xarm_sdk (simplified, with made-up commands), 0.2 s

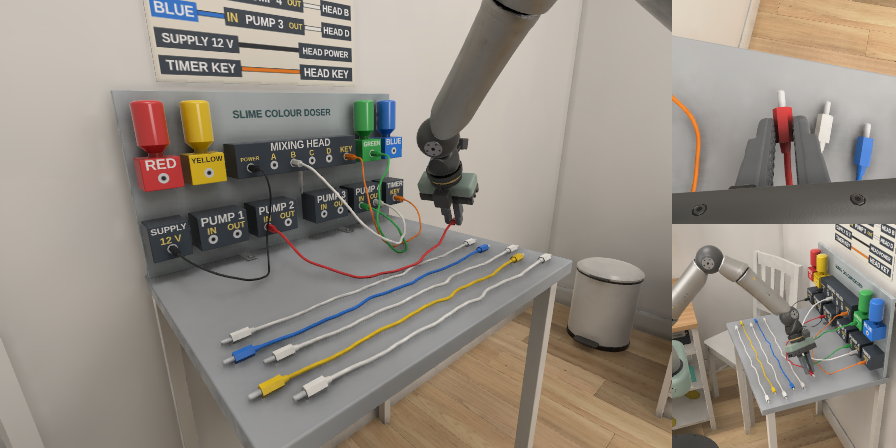R 583 -258 61, 15 -52 -84, -96 -28 0, 13. Camera 127 422 287, 77 -58 -28, -61 -79 -4
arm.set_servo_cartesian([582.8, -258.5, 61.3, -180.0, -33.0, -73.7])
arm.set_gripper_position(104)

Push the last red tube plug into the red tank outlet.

arm.set_servo_cartesian([548.8, -235.2, 90.2, -180.0, -33.0, -68.0])
arm.set_gripper_position(4)
